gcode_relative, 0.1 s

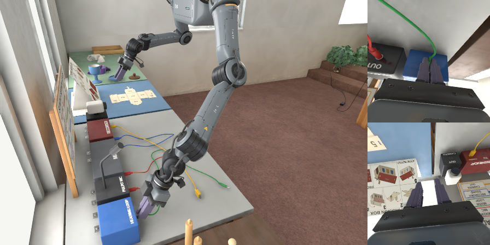R 373 -281 237, 57 5 -82, -9 100 0, 33. L 454 572 59, 52 0 -85, 1 100 0, 8. Base. Camera 547 1112 699, -35 -80 -49, -92 39 2

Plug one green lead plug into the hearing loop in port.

T2 G91 G1 X0.0 Y0.0 Z0.0 A0.0 B0.0 C0.0 S0.0
